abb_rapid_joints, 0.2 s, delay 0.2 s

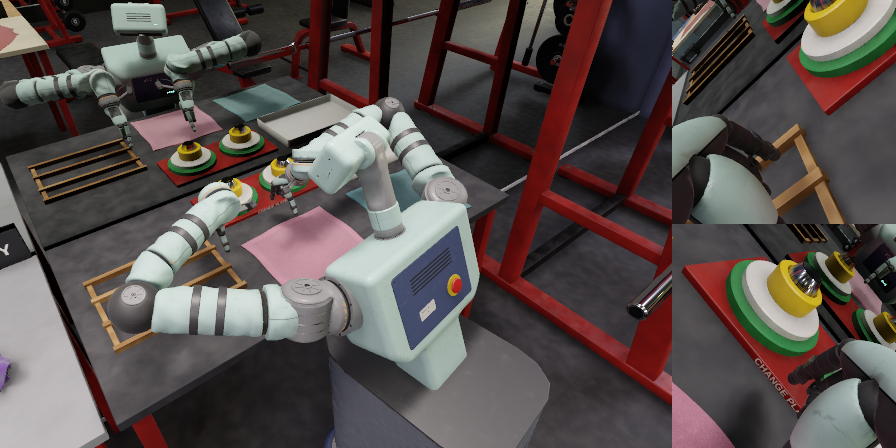R joints 129 54 -82 119 -138 102 -114, 532 -30 67, 0 2 -100, 100 -1 0, 60, tips 12 -10 103, 12 89 104, 5 37 62. L joints 105 83 -62 129 102 -97 103, 541 189 69, 0 -4 -100, -100 1 0, 60, tips 12 10 103, 13 -88 104, 5 -36 62. Torso joints 74. Base. Camera -308 611 840, 55 -55 -63, -72 -70 -1
T_ROB_R: MoveAbsJ [128.7,53.9,-82.4,119.3,-138.5,101.6,-114.5], vmax, fine, tool0;
T_ROB_R: g_MoveTo 60.4;
T_ROB_R: Set_thumb [12.3,-10.3,103.2];
T_ROB_R: Set_index [12.5,88.8,103.9];
T_ROB_R: Set_middle [5.2,36.7,62.2];
T_ROB_L: MoveAbsJ [105.3,82.9,-61.6,128.7,102.2,-96.7,103.3], vmax, fine, tool0;
T_ROB_L: g_MoveTo 59.9;
T_ROB_L: Set_thumb [12.3,10.2,103.2];
T_ROB_L: Set_index [12.5,-88.5,104.0];
T_ROB_L: Set_middle [5.3,-36.1,62.2];
Set_torso [73.9];
Set_base [0.0,0.0,0.0];

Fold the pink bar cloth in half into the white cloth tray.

T_ROB_R: MoveAbsJ [129.5,49.4,-83.6,116.3,-139.0,102.2,-114.2], vmax, fine, tool0;
T_ROB_R: g_MoveTo 60.3;
T_ROB_R: Set_thumb [12.0,-10.2,103.4];
T_ROB_R: Set_index [12.5,88.9,104.0];
T_ROB_R: Set_middle [5.2,36.7,62.3];
T_ROB_L: MoveAbsJ [103.5,86.8,-61.5,131.0,101.9,-96.2,101.4], vmax, fine, tool0;
T_ROB_L: g_MoveTo 59.7;
T_ROB_L: Set_thumb [12.3,9.9,103.4];
T_ROB_L: Set_index [12.5,-88.7,104.1];
T_ROB_L: Set_middle [5.3,-36.1,62.3];
